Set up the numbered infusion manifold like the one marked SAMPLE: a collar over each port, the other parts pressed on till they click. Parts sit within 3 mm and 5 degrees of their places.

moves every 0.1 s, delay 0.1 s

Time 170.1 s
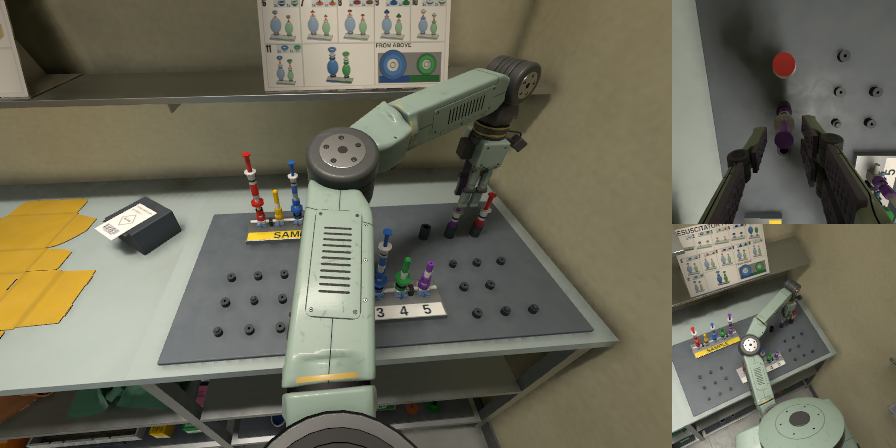C543 R572605385500600500507500400036e498556336

R499526500
R500516500
R500507500
hold
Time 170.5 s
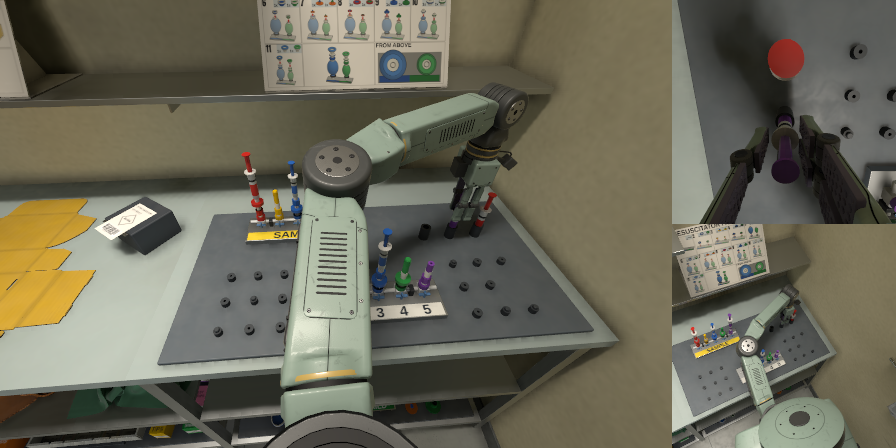C543 R572611385500600500507500400032e497559337

hold
R500500500500500499482
hold
R500500500500500500500
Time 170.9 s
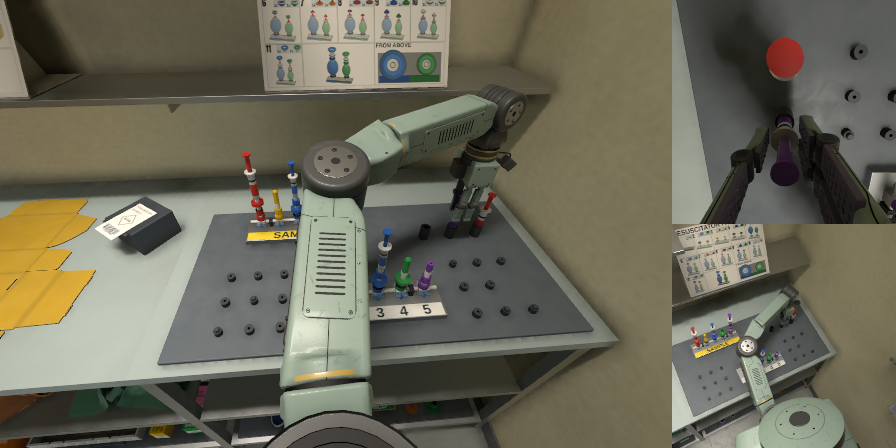C543 R572611385500600500507500400025e496560337

hold
hold
hold
hold
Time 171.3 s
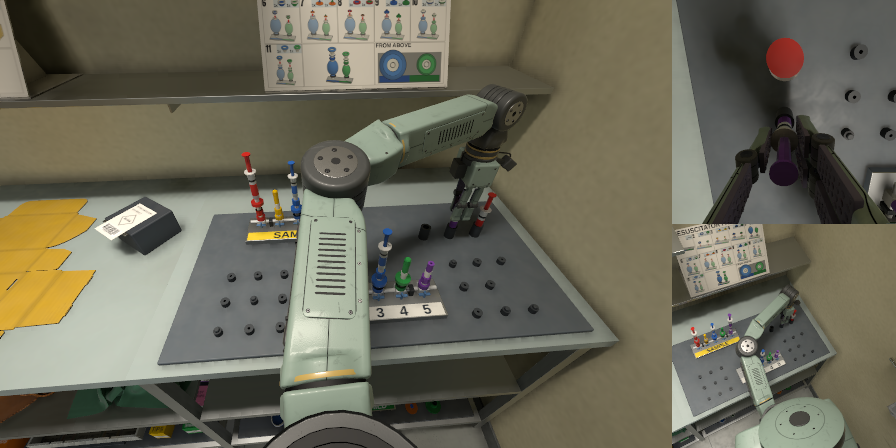C543 R572611385500600500507500400024e496560337

hold
R500498500
R500491500
R500482500
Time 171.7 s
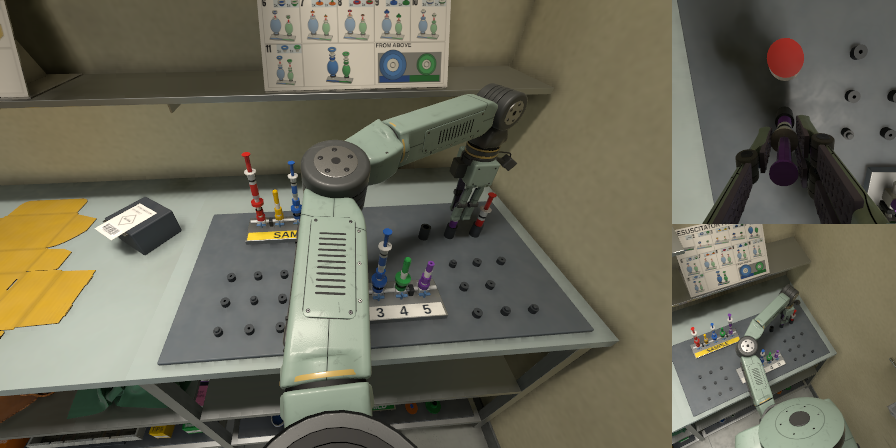C543 R572609385500600500507500400024e496559337

R500475500
R499471498
R493473489
R486476478
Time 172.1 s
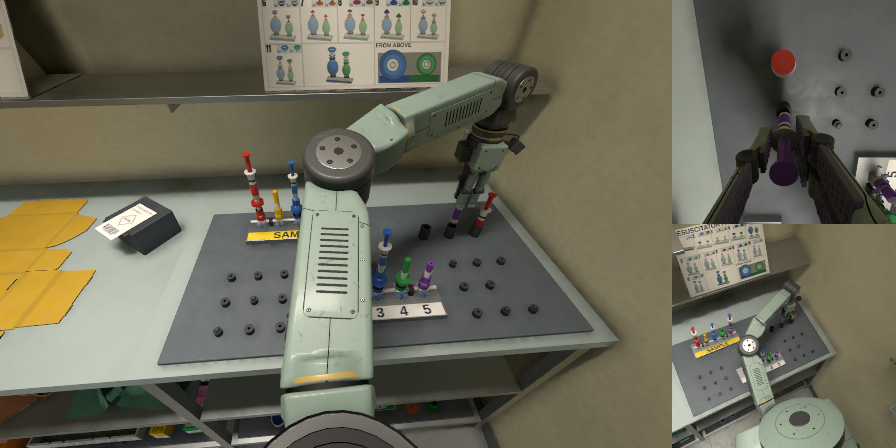C543 R571598383500600500507500400024e496553335

R480478469
R476477463
R475478461
R475478461
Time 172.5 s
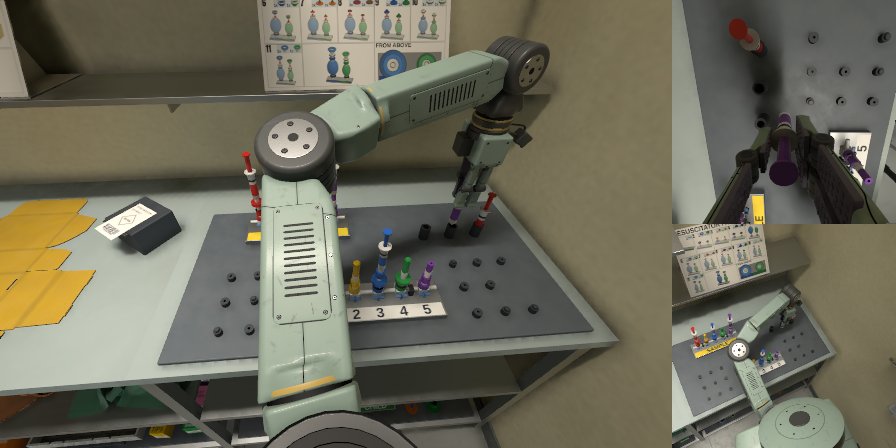C543 R561588368500600501507501400024e481546331

R475478460
R474478459
R474479461
R475480462
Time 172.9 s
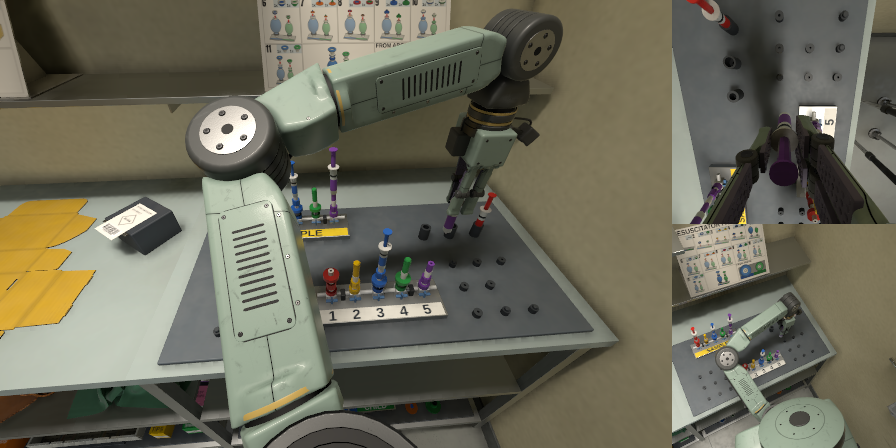C543 R550579351500600502507501400024e467540324

R479485467
R483490473
R489496482
R494501490
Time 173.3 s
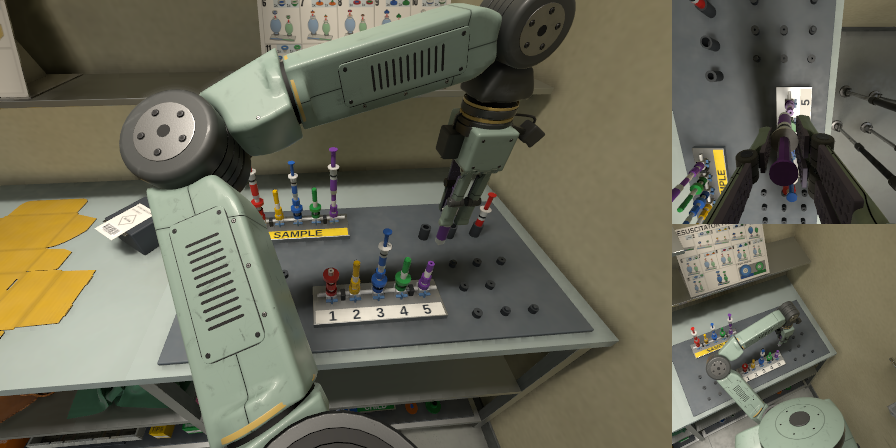C543 R543574340500600501507501400024e458538318

R497503496
R499503499
hold
hold
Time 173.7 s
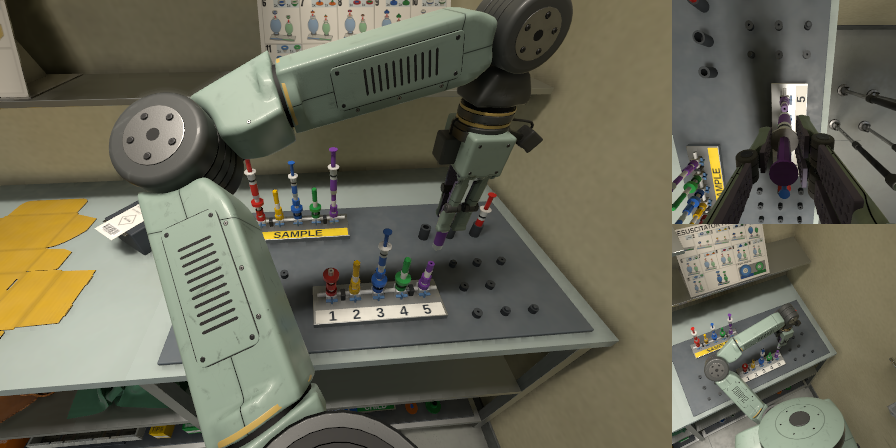C543 R542575338500600500507500400024e457538318

hold
R500511500
R500521500
R500521500
R501515500
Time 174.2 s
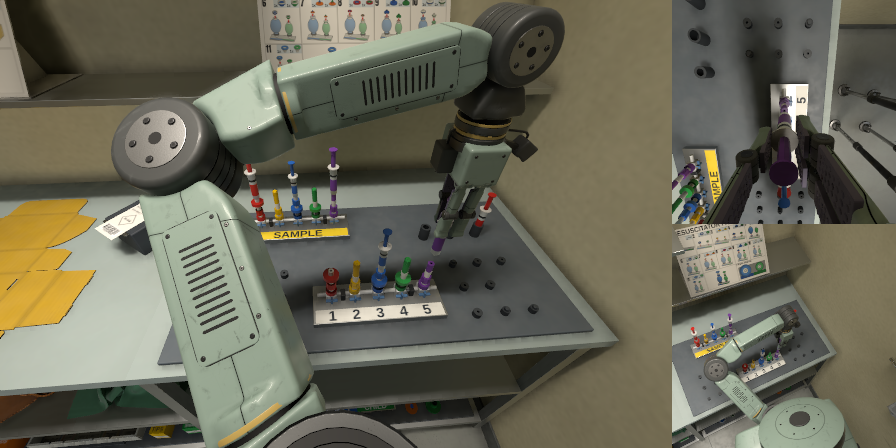C543 R542581338500600500507500400024e456541319

R500510500
R500506500
R500505500
R500506500
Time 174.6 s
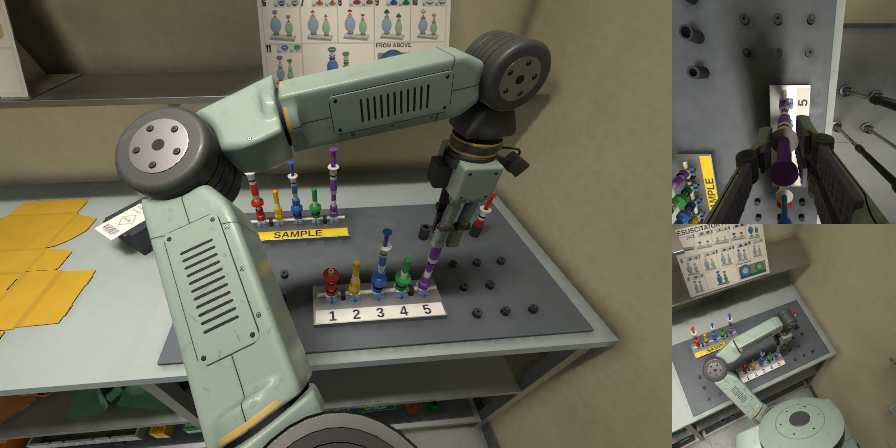C543 R542585338500600500507500400024e456542320

hold
hold
R500509500
R500514499501500500500
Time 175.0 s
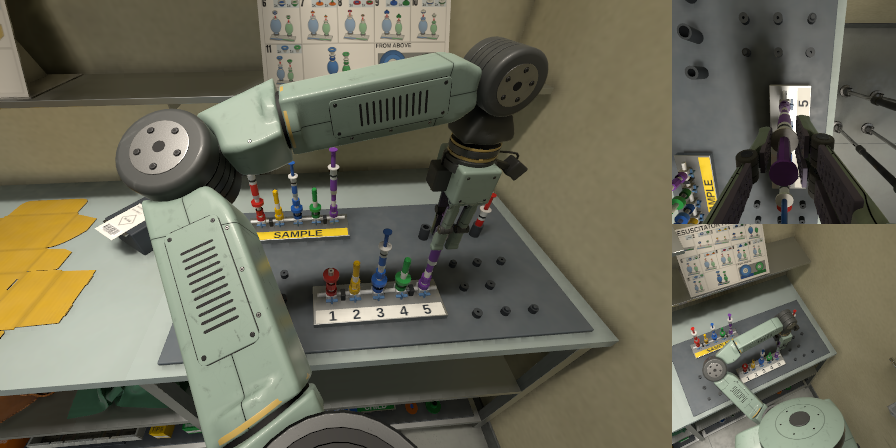C543 R542586339500600501507501400024e456543320

R499515500
R499513501
R500506501
R500500501
